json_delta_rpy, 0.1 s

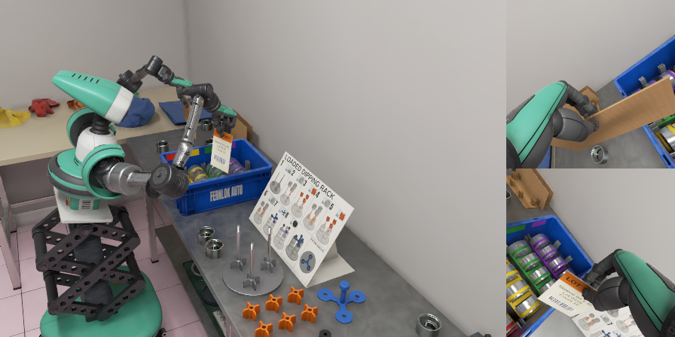R 500 -250 322, 1 -2 -100, 94 35 1, 0, tips 15 40 124, 24 52 125, 6 52 125, -10 43 56, -22 42 51. L 479 78 323, 14 -1 -99, -99 2 -14, 0, tips 15 -40 124, 24 -51 125, 6 -54 125, -10 -43 56, -22 -42 51. Base. Camera -106 -1726 1059, 39 78 -49, 90 -44 1

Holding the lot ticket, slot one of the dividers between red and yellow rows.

{"right": {"position": {"x": -4.2, "y": -17.5, "z": -0.2}, "rotation": {"roll": -0.1, "pitch": 0.0, "yaw": -3.0}}, "left": {"position": {"x": -5.4, "y": -16.1, "z": -4.9}}}
